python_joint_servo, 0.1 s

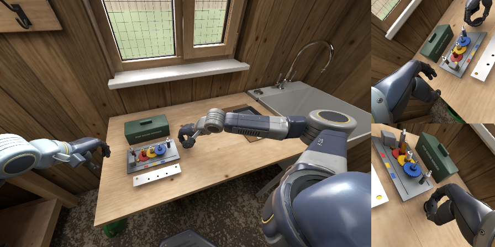R joints 57 86 -101 108 67 -47 28, 486 -156 31, 0 0 -100, 85 52 0, 26, tips 15 27 124, 23 68 125, 7 68 125, -9 40 59, -21 40 54. L joints 68 85 -82 117 77 -65 22, 450 193 114, 0 -1 -100, -88 47 0, 36, tips 15 -21 124, 24 -72 126, 6 -72 125, -10 -41 66, -21 -39 59. Torso joints 518. Base. Head -18 43. Camera 112 -26 544, 69 -23 -69, -31 -95 0
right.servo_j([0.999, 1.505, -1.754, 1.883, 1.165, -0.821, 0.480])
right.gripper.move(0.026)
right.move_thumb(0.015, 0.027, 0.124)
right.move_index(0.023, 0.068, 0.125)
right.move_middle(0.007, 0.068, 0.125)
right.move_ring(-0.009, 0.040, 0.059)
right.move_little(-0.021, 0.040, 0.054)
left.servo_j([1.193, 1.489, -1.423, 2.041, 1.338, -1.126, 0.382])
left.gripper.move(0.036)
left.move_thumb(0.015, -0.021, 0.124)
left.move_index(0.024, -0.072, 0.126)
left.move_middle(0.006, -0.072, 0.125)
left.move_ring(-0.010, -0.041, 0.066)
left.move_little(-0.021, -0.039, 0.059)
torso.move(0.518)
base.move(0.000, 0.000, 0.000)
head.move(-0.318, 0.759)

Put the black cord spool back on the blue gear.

right.servo_j([0.986, 1.605, -1.661, 1.902, 1.293, -0.881, 0.476])
right.gripper.move(0.012)
right.move_thumb(0.016, 0.037, 0.121)
right.move_index(0.022, 0.062, 0.124)
right.move_middle(0.006, 0.061, 0.123)
right.move_ring(-0.010, 0.040, 0.058)
right.move_little(-0.021, 0.041, 0.052)
left.servo_j([1.194, 1.499, -1.417, 2.041, 1.349, -1.127, 0.382])
left.move_thumb(0.015, -0.022, 0.124)
left.move_little(-0.022, -0.039, 0.059)
torso.move(0.516)
